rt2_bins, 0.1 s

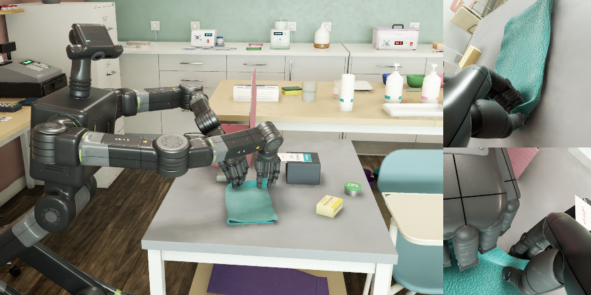R 612 76 19, -7 -1 -100, 4 100 -1, 2, tips 18 33 124, 22 51 126, 4 49 125, -13 47 122, -28 49 109. L 521 63 19, 18 2 -98, -67 74 -11, 1, tips 14 -44 124, 21 -62 125, 4 -58 127, -13 -52 121, -27 -53 109. Base. Camera 683 -1405 651, -13 94 -32, 99 13 -1

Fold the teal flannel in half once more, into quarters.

0 129 124 134 128 128 128 255 128 128 128 128 128 128 128 128 128 128 128 128 128 128 128 128 124 134 128 128 128 255 128 128 128 128 128 128 128 128 128 128 128 128 128 128 128 128 128 128
